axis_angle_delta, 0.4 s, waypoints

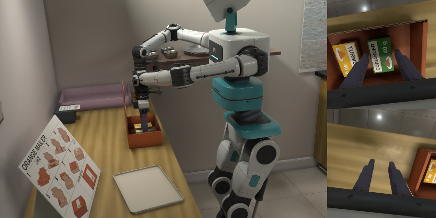R 467 -294 921, -1 -1 -100, 1 100 -1, 36. L 497 -21 847, 0 0 -100, 1 100 0, 66. Base. Camera 657 1623 1554, -15 -93 -34, -98 17 -5

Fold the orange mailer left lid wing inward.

left position: 0.0 0.6 5.6; rotation: -0.21 -0.13 -0.97 2.1; gripper: 5.0
base: 0.0 0.0 0.0
